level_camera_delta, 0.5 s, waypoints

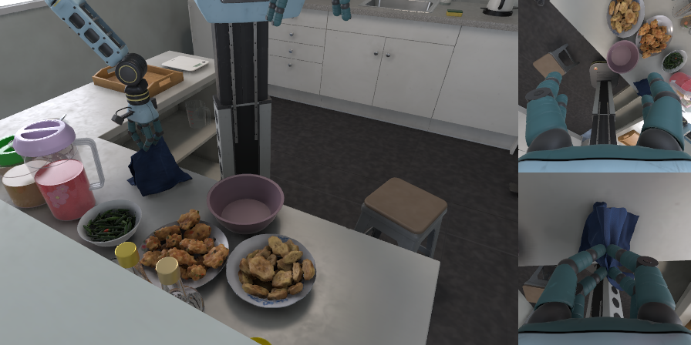R -327 535 864, 0 100 0, -85 0 52, 0, tips 19 -5 131, 19 10 131, -19 12 130, -19 -3 131. L 88 143 673, 0 100 0, -96 0 -27, 112, tips 19 66 131, 19 -66 131, -19 -66 131, -19 66 131. Camera 678, 0 60 80, 100 1 0

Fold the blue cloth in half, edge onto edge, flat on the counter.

R499500500500500500500t500527482i500462471m500464475r500534471 L499500500500500500500
